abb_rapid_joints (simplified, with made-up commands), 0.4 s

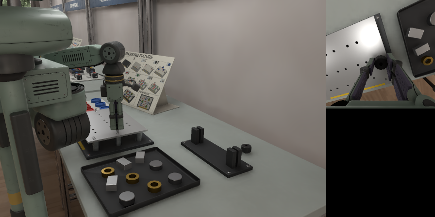R joints -101 104 57 143 55 98 -18, 446 102 958, 0 0 -100, -50 -87 0, 30. Torso joints 614. Base. Camera 9 -705 1305, 59 74 -31, 78 -63 0
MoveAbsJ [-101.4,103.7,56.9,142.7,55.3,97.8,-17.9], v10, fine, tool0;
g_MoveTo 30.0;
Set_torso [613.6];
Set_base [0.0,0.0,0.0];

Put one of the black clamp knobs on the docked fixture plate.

MoveAbsJ [-101.4,103.1,58.3,143.6,56.7,97.1,-18.1], v30, fine, tool0;
g_MoveTo 20.0;
Set_base [-0.1,0.1,0.0];
